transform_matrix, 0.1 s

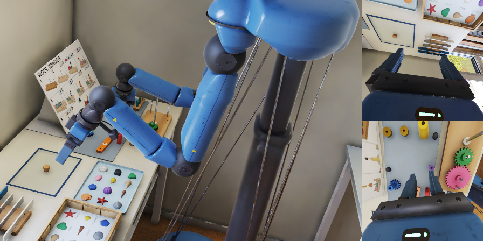R 470 -235 111, 8 -29 -95, -96 -27 0, 33. L 482 285 248, 43 0 -90, 0 100 0, 94. Base. Camera 31 1371 1071, 10 -86 -50, -97 -20 15
right matrix: 0.260 -0.962 0.079 0.470 -0.918 -0.272 -0.289 -0.235 0.299 0.003 -0.954 0.111; gripper: 0.033
left matrix: -0.905 0.001 0.426 0.482 0.002 1.000 0.001 0.285 -0.426 0.001 -0.905 0.248; gripper: 0.094
base: 0.000 0.000 0.000

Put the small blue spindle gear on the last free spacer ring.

right matrix: 0.416 -0.889 0.191 0.516 -0.810 -0.458 -0.365 -0.211 0.412 -0.003 -0.911 0.105
left matrix: -0.905 0.001 0.426 0.482 0.002 1.000 0.000 0.285 -0.426 0.001 -0.905 0.248
